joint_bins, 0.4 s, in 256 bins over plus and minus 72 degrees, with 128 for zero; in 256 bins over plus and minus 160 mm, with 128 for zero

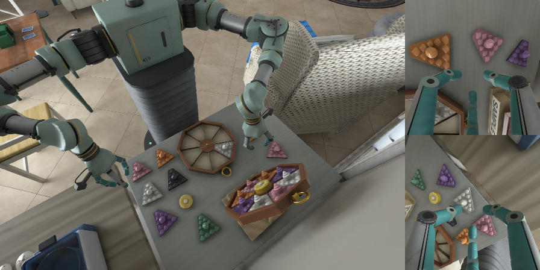R joints 113 74 -123 125 -125 70 21, 452 -351 133, 36 9 -93, -89 -24 -38, 46, tips 0 -31 146, 26 15 146, -27 16 147. L joints 93 28 -109 90 -133 90 75, 594 187 78, 26 19 -95, 79 52 32, 46, tips 0 31 146, 27 -16 147, -27 -15 146. Torso joints 358. Base. Camera 792 -199 763, -45 26 -85, 55 83 -3

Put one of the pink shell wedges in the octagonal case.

128 128 128 128 128 128 128 83 128 128 128 128 128 128 128 128 128 124 133 130 111 133 115 107 84 128 128 128 128 128 128 128 128 128 128 128 128 128
